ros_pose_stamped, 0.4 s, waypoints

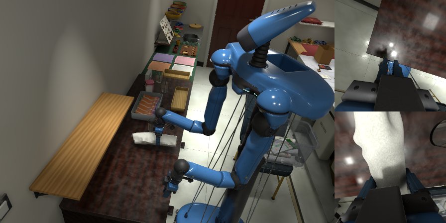R 360 -365 83, -1 0 -100, -43 -90 1, 78. L 464 113 141, 24 -13 -96, -31 -95 5, 17. Base. Camera 789 891 1247, -29 -77 -57, -95 30 7
right_pose: {position: {x: 0.3601, y: -0.3654, z: 0.0830}, orientation: {x: 0.975, y: -0.221, z: -0.003, w: 0.003}}
right_gripper: {position: 0.0777}
left_pose: {position: {x: 0.4643, y: 0.1131, z: 0.1405}, orientation: {x: 0.979, y: -0.153, z: 0.128, w: 0.045}}
left_gripper: {position: 0.0172}
base: {forward: 0.0000, left: 0.0000, turn_left: 0.000}

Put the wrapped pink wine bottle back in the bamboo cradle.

right_pose: {position: {x: 0.3596, y: -0.3648, z: 0.0910}, orientation: {x: 0.974, y: -0.226, z: 0.002, w: 0.004}}
right_gripper: {position: 0.0677}
left_pose: {position: {x: 0.4634, y: 0.1141, z: 0.1407}, orientation: {x: 0.979, y: -0.153, z: 0.128, w: 0.045}}
base: {forward: 0.0001, left: 0.0001, turn_left: 0.000}
